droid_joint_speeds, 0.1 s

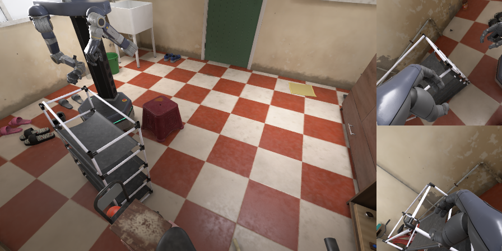R joints -33 -17 -30 98 78 51 7, 362 75 726, 65 76 -2, 76 -65 -1, 32, tips 15 23 124, 23 70 126, 6 70 125, -10 40 66, -21 39 60. L joints 59 72 -44 94 82 -115 -16, 429 314 897, -21 14 -97, -70 67 25, 32, tips 15 -24 124, 24 -70 126, 6 -70 126, -10 -40 66, -21 -39 59. Torso joints 392. Base. Camera 1541 946 1392, -74 -4 -67, -6 100 1

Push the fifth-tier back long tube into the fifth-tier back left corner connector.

[0.00, 0.00, -0.01, 0.00, 0.00, 0.01, 0.00, 0.67, 0.000, 0.000, 0.000, 0.000, 0.000, 0.000, 0.000, 0.000, 0.000, 0.000, 0.000, 0.000, 0.000, 0.000, 0.000, 0.01, 0.00, 0.01, 0.01, 0.01, 0.00, 0.00, 0.67, 0.000, 0.000, 0.000, 0.000, 0.000, 0.000, 0.000, 0.000, 0.000, 0.000, 0.000, 0.000, 0.000, 0.000, 0.000, 0.000, 0.188, -0.041, 0.13]
